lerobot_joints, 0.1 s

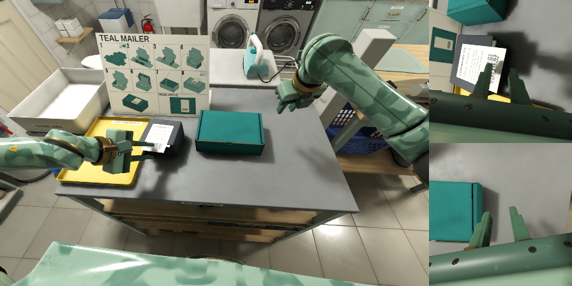R joints 70 31 -57 94 94 -118 72, 572 -173 152, 32 2 -95, 29 -95 8, 30. L joints 96 80 -124 134 43 -33 -9, 405 244 86, 54 -43 -72, -79 2 -61, 28. Torso joints 358. Base. Head 6 53. Camera 133 8 526, 59 7 -80, 11 -99 0
{"right_j1.pos": 69.8, "right_j2.pos": 30.9, "right_j3.pos": -57.2, "right_j4.pos": 93.7, "right_j5.pos": 93.8, "right_j6.pos": -118.3, "right_j7.pos": 72.0, "right_grip.pos": 27, "left_j1.pos": 96.2, "left_j2.pos": 79.7, "left_j3.pos": -123.6, "left_j4.pos": 134.1, "left_j5.pos": 42.7, "left_j6.pos": -33.0, "left_j7.pos": -9.5, "left_grip.pos": 25, "t1.pos": 358.0, "forward.pos": 0.0, "left.pos": 0.0, "turn_left.pos": 0.0, "pan.pos": 6.4, "tilt.pos": 53.3}

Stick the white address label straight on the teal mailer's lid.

{"right_j1.pos": 69.8, "right_j2.pos": 30.9, "right_j3.pos": -57.2, "right_j4.pos": 93.7, "right_j5.pos": 93.8, "right_j6.pos": -118.3, "right_j7.pos": 71.9, "right_grip.pos": 27, "left_j1.pos": 97.5, "left_j2.pos": 77.5, "left_j3.pos": -123.3, "left_j4.pos": 131.6, "left_j5.pos": 46.0, "left_j6.pos": -32.8, "left_j7.pos": -11.2, "left_grip.pos": 10, "t1.pos": 358.0, "forward.pos": 0.0, "left.pos": 0.0, "turn_left.pos": 0.0, "pan.pos": 6.4, "tilt.pos": 53.3}
